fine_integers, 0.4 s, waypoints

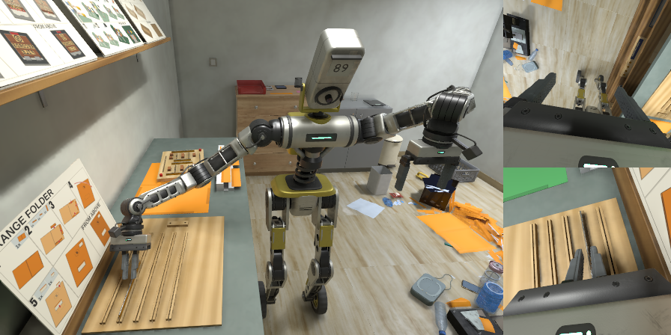R 421 -665 902, 65 -1 -76, -2 -100 0, 15. L 464 156 1226, 0 0 -100, 0 -100 0, 110. Base. Camera 1030 -352 1603, -87 9 -48, 9 100 2
42112,-66530,90155,29439,-318,10781,1466,46375,15554,122596,31409,25,1,11000,0,0,0

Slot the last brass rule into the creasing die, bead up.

43122,-66465,88013,29477,-195,10791,1466,46403,15536,122607,31409,26,-3,11000,-3,1,1
